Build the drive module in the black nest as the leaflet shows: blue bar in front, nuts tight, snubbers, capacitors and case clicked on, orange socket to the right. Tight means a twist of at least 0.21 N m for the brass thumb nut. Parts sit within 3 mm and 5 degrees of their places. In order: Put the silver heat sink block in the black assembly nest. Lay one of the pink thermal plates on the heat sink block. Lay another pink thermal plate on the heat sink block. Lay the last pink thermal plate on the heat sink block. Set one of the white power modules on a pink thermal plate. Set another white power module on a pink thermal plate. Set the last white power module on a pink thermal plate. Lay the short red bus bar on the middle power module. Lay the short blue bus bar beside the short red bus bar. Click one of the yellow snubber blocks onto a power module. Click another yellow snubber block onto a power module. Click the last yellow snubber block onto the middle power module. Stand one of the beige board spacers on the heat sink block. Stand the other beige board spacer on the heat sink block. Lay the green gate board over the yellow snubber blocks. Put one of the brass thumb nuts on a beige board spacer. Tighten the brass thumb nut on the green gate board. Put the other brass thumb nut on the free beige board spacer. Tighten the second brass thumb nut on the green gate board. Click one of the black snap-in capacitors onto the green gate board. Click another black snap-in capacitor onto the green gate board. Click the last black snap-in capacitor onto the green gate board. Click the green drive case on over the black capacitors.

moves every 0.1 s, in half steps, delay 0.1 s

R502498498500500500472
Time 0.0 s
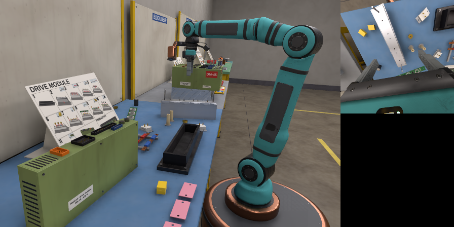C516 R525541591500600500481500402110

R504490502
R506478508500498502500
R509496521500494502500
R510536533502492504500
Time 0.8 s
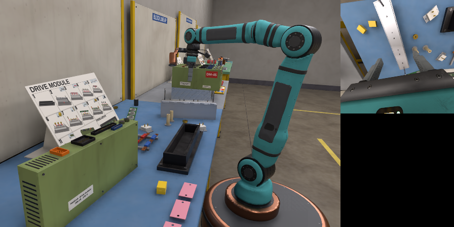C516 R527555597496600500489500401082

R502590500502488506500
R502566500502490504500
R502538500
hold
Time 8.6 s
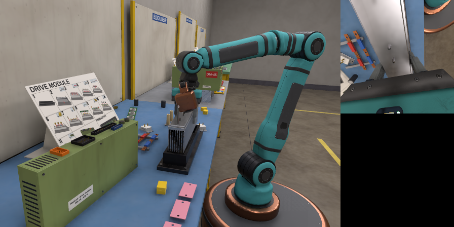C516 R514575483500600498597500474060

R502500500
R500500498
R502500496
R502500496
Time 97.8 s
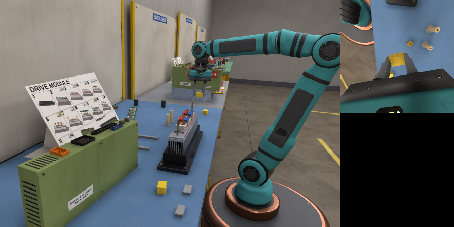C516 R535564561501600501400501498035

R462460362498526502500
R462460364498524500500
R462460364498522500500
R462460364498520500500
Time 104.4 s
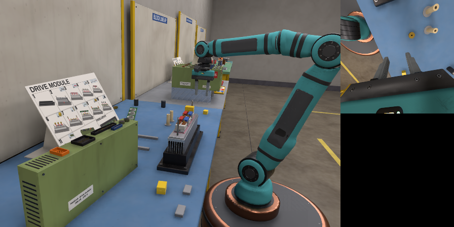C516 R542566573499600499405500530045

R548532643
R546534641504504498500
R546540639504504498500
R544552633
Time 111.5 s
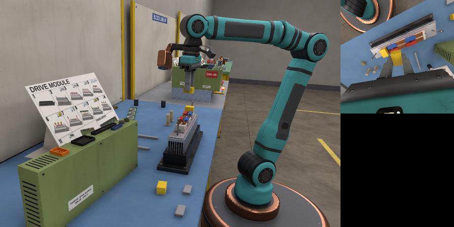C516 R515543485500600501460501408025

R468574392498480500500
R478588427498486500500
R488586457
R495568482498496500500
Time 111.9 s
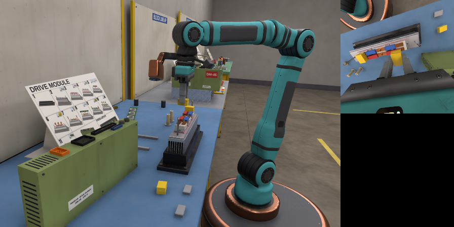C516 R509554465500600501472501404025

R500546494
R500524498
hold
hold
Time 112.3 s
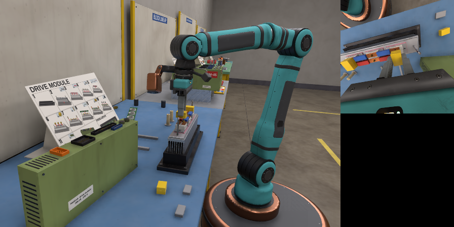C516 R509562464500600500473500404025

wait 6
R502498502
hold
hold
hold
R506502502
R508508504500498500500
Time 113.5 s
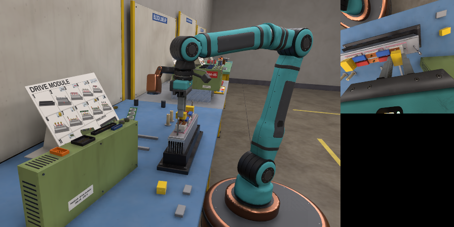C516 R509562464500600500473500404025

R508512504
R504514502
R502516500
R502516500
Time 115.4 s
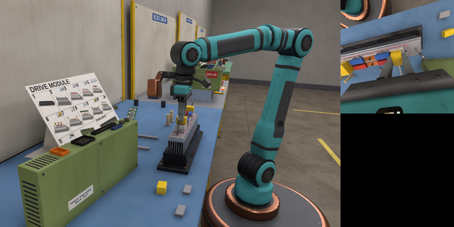C516 R509566464500600500474500403035

hold
hold
R502496500
R502488502
R502474500500500502500
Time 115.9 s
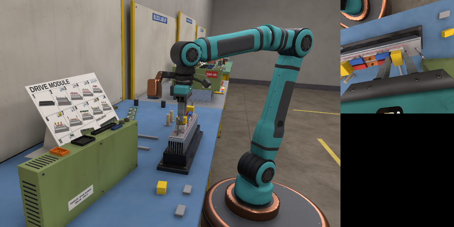C516 R509566464500600500474500403036

R502442496
R499416484500500502520
R495404456500498500500
R486414423
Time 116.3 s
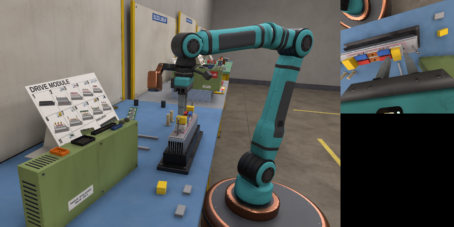C516 R509555462499600500474500403056

R480446393500496498500
R477480374500494500500
R476508366500494500500
R476528366500492500500
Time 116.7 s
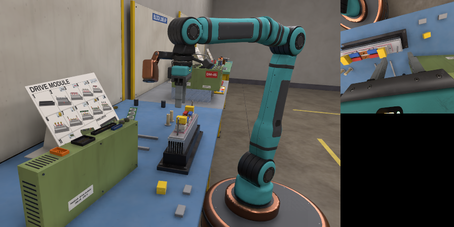C516 R505549444499600500477500403056

R476540368498492500500
R475550370498492500500
R475562378498492500500
R475574386498492500500
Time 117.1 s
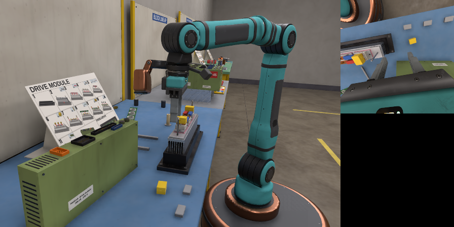C516 R501556423500600500481500402056

R473592404
R474606424498494500500
R477618453498494500500
R481620477498494500500
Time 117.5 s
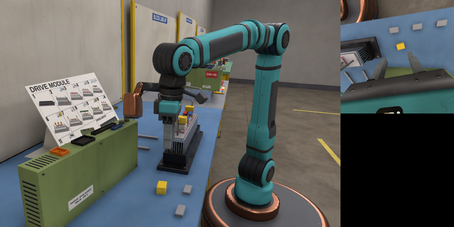C516 R497572409500600500485500401056

R484610495500494500500
R490590501
R492564504
R496542504498498502500
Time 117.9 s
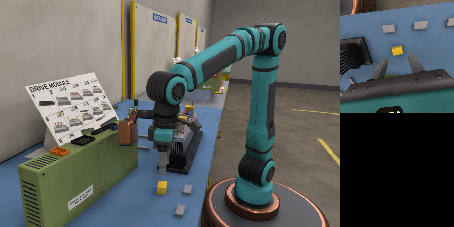C516 R494589408500600501487501401056

hold
hold
hold
hold
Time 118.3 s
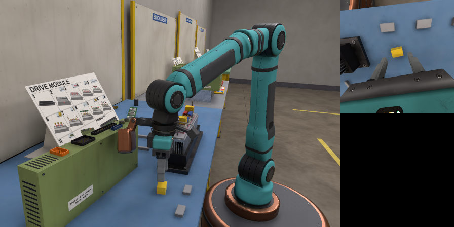C516 R494591409500600500488500401056

hold
R502512500
R502526500502500500500
R502548500
R502558500
R502554502
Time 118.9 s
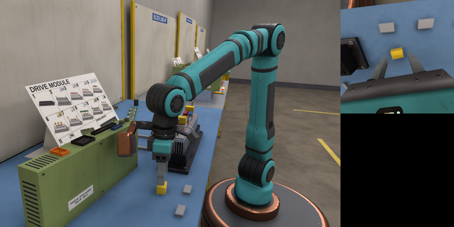C516 R494596409500600500488500401056

R502540502
R502522502
hold
hold
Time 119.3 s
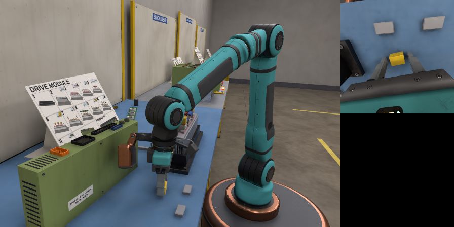C516 R494603409500600501488501401056

hold
R502496502500500500460
R502496502500500500460
R502496502500500500460
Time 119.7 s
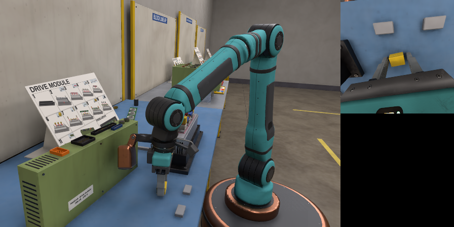C516 R494603409500600501488501401036

R502498500500500500490
R502498500500500500490
R502498500500500500490
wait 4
R502482502
R502462502
R502428504498492500500
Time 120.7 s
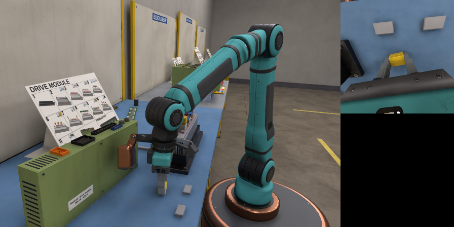C516 R494603409500600501488501401035

R504398508500482500500
R507378516500470500500
R510368527500460500500
R514368539500454500500
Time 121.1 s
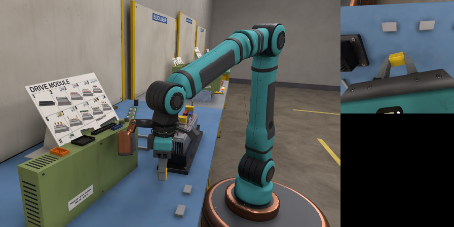C516 R494587410500600501498500400035

R517372553500450500500
R520380567500450500500
R523388581500448498500
R527400594500450498500
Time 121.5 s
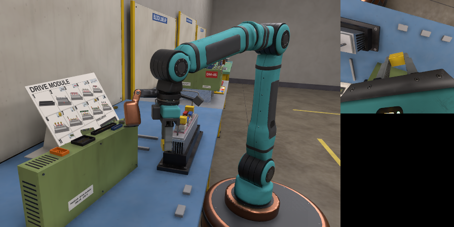C516 R497567418500600500526500403035

R532412604500448500500
R533426614502450500500
R537438620502450500500
R537448624502450500500
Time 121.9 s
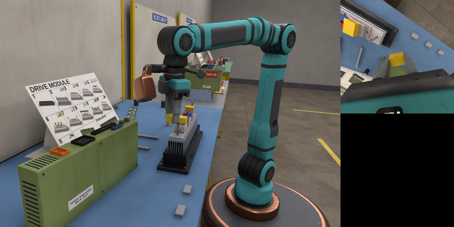C516 R501553435500600500552500415035

R539458628500450500500
R539466630500448500500
R540474633500450500500
R540486633502450500500
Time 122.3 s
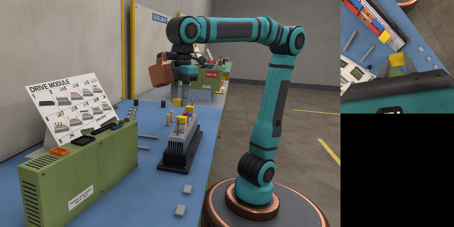C516 R507547455500600500574500433035

R539504630502450500500
R535532622502450500500
R532558606502450500500
R524578575502458500500
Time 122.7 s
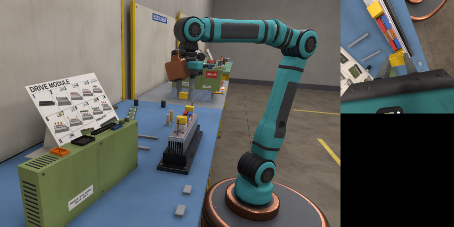C516 R513548476500600499590500456035

R515584547502466500500
R507570522502480500500
R504550508
R502526502
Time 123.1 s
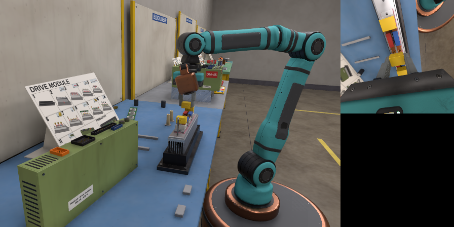C516 R515561484500600500596500473035

hold
R502502500
hold
hold
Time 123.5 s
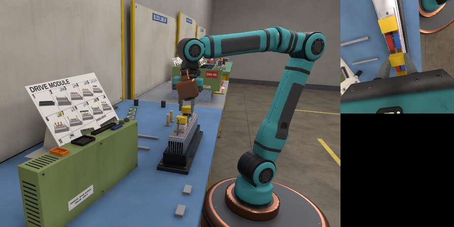C516 R515563484500600501596500474035

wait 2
R500504500
R500510498498498500500
R500514498
R502516500
R502516500
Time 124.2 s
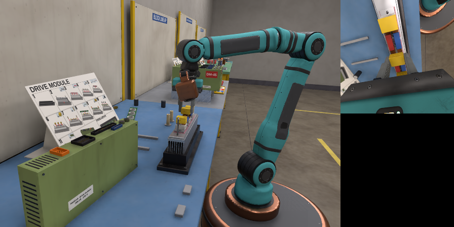C516 R515565484500600500597500474035

R502516500
R502514500
R502512500
R502510500
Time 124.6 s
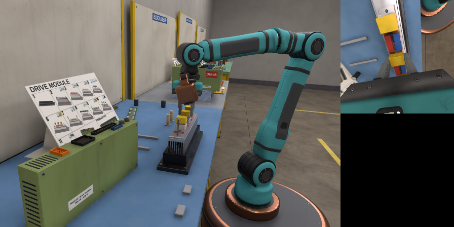C516 R515568484500600500597500474035

hold
R502508498500500500500
hold
hold
R502498500
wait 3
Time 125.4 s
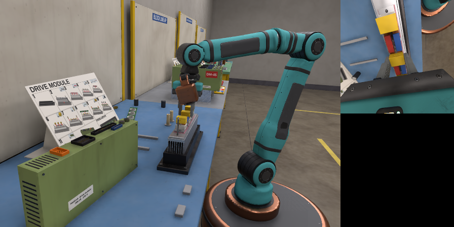C516 R515568484500600500597500474035

R502498500500500500515
R502498500500500500513
hold
hold
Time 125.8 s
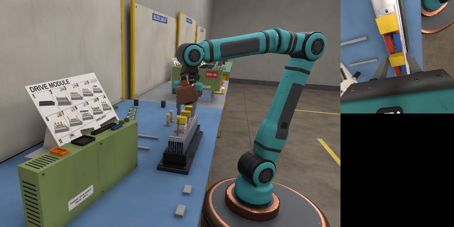C516 R515568484500600500597500474048

hold
R502490498
R502480500
R499452510
R498422528500500500492
R495414560
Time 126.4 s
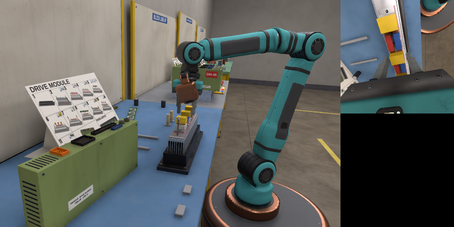C516 R515565484500600500597500474048

R491426594
R485456621
R484480637
R484498643
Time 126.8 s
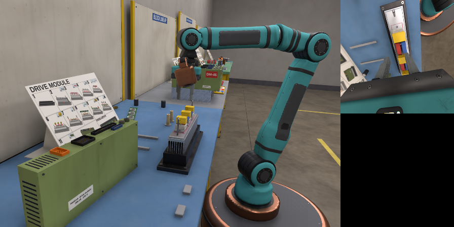C516 R512553499500600499597500475040

R483508647
R483512647
R483514647504502500500
R483516647
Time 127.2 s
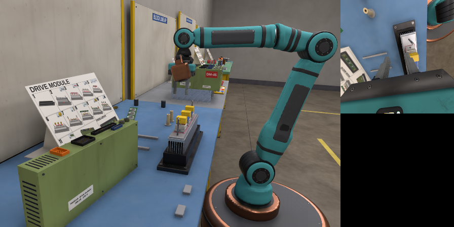C516 R509554522500600498597500475040

R483516647
R484520645
R484526645
R484540641
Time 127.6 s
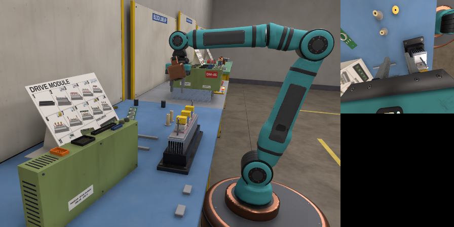C516 R506557545500600499597500474040

R484554635
R487572621502502500500
R490586604
R493592578
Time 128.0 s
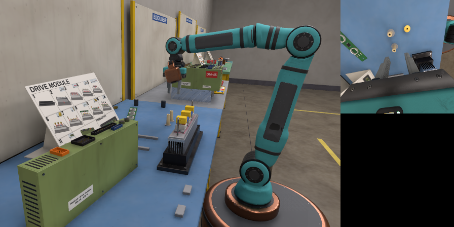C516 R503566566500600499596500473040

R497590550
R498574528
R501554512
R502530504
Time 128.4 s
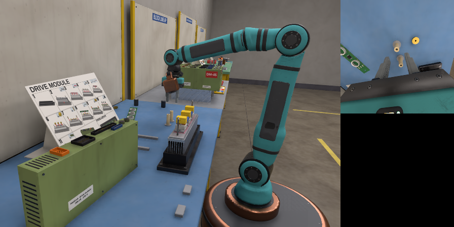C516 R502580574500600499596500473040

hold
hold
hold
hold
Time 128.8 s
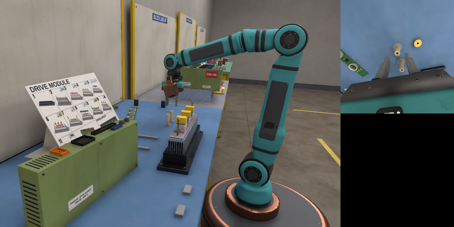C516 R502582575500600500596500473040

hold
hold
R500498498
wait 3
R502512498
R502528498
R502552498
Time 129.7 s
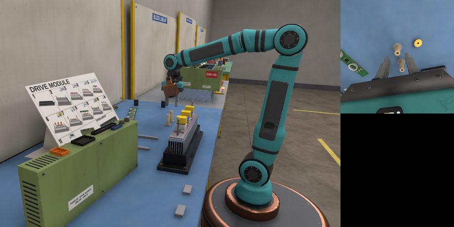C516 R502584575500600500596500473040

R502566498
R502562498
R502546500
hold
